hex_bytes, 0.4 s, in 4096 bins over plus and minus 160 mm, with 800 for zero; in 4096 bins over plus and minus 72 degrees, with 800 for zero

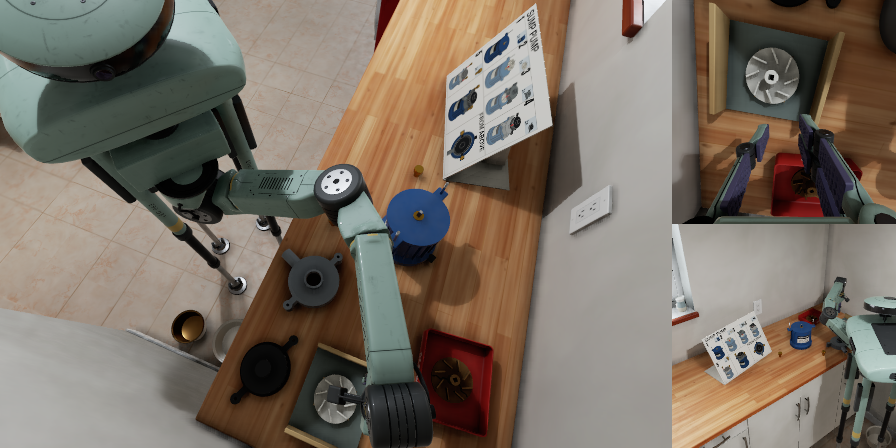R 85 690 -52, 1 100 0, 19 0 98, 38. Base. Camera 798, 2 91 41, 100 -2 0

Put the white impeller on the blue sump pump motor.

A2D7317BE8007F28ACAFD800800800
